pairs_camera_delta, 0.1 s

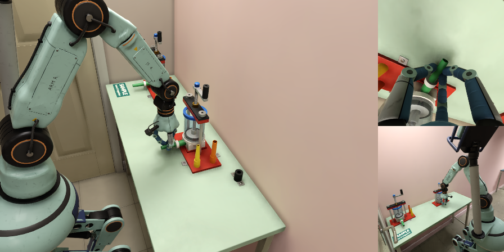R -85 70 1063, -2 79 61, -37 -57 73, 10, tips 0 -18 147, 7 8 143, -6 8 143. Base. Camera 741, 3 -80 -60

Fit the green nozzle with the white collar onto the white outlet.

position x=+0 y=+0 z=+0 grip=+20 thumb thumb_x=+0 thumb_y=-8 thumb_z=-1 index index_x=+16 index_y=+5 index_z=+3 middle middle_x=-16 middle_y=+6 middle_z=+3
